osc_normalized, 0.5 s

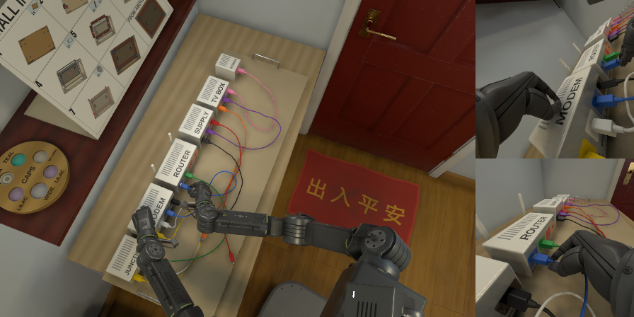R 678 -174 51, 68 5 -73, 11 -99 4, 0, tips 10 34 104, 14 45 106, 6 38 53, -8 36 47, -18 35 43. L 734 -12 101, 37 -31 -87, -67 56 -48, 0, tips 15 -38 99, 13 -50 106, 5 -37 63, -8 -34 56, -18 -33 50. Base. Camera 307 168 1397, 20 -36 -91, -85 -53 3

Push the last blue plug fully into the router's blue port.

[0.048, 0.006, -0.005, 0.000, 0.000, 0.000, 1.00, 0.000, 0.000, 0.000, 0.000, 0.000, 0.000, 0.000, 0.000, 0.000, 0.000, 0.000, 0.000, 0.000, 0.000, 0.000, -0.010, -0.004, -0.018, 0.000, 0.000, 0.000, 0.09, 0.000, 0.000, 0.000, 0.000, 0.000, 0.000, 0.000, 0.000, 0.000, 0.000, 0.000, 0.000, 0.000, 0.000, 0.000, -0.001, 0.000, -0.001]
